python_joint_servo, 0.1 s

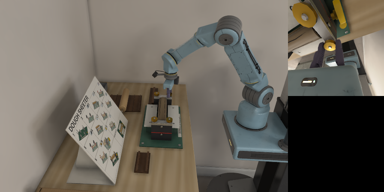R joints -32 32 -54 115 18 58 137, 491 -60 124, 0 0 -100, -22 -98 0, 29. Torso joints 517. Base. Camera 521 1126 783, 8 -86 -50, -100 -9 -1
arm.servo_j([-0.560, 0.559, -0.937, 2.012, 0.318, 1.019, 2.387])
arm.gripper.move(0.029)
torso.move(0.517)
base.move(0.000, 0.000, 0.000)

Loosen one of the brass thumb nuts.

arm.servo_j([-0.457, 0.511, -0.783, 1.994, 0.234, 0.973, 2.013])
arm.gripper.move(0.019)
